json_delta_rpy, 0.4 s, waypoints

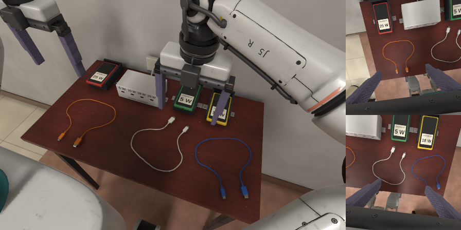R 400 -185 245, 0 0 -100, 0 -100 0, 128. L 398 189 276, 0 0 -100, 0 -100 0, 128. Base. Camera 112 -233 605, 58 17 -80, 34 -94 4

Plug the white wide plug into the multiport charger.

{"right": {"position": {"x": -6.4, "y": -13.9, "z": -12.6}, "rotation": {"roll": 0.0, "pitch": -1.2, "yaw": -12.8}, "grip": 0.69}, "left": {"position": {"x": 9.5, "y": -23.0, "z": -14.4}, "rotation": {"roll": 0.3, "pitch": -1.0, "yaw": -1.8}, "grip": 0.69}, "base": {"forward": 0.2, "left": 0.0, "turn_left": 0.0}}
